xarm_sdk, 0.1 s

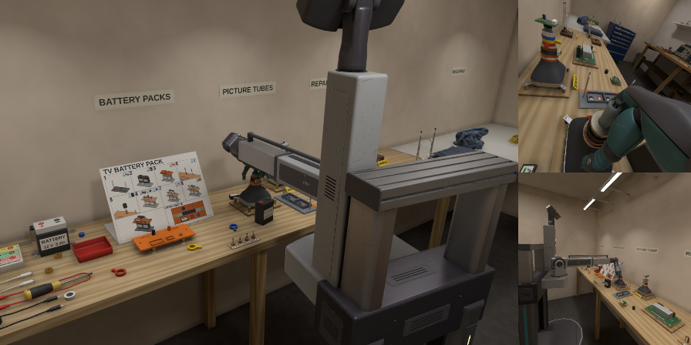R 766 8 946, 27 -11 -96, -35 -94 1, 63, tips 15 -8 122, 16 103 119, 6 37 86, -9 31 77, -18 31 67. Base. Camera -748 727 1603, 84 -41 -35, -43 -90 2
arm.set_servo_cartesian([765.9, 7.6, 946.2, 179.6, -17.2, -20.2])
arm.set_gripper_position(576)
arm.move_thumb(15.1, -8.3, 122.1)
arm.move_index(15.7, 103.0, 118.7)
arm.move_middle(5.8, 36.5, 86.2)
arm.move_ring(-8.7, 31.3, 77.3)
arm.move_little(-17.7, 31.1, 66.9)
base.move(0.0, 0.0, 0.0)

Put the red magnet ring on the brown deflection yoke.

arm.set_servo_cartesian([765.8, 8.1, 948.2, 179.6, -17.2, -20.2])
arm.set_gripper_position(558)
arm.move_thumb(15.1, -6.7, 122.1)
arm.move_index(15.7, 99.5, 120.2)
arm.move_middle(5.7, 36.8, 86.7)
arm.move_ring(-8.5, 31.6, 78.1)
arm.move_little(-18.0, 32.0, 70.3)
base.move(-0.1, 0.1, 0.0)
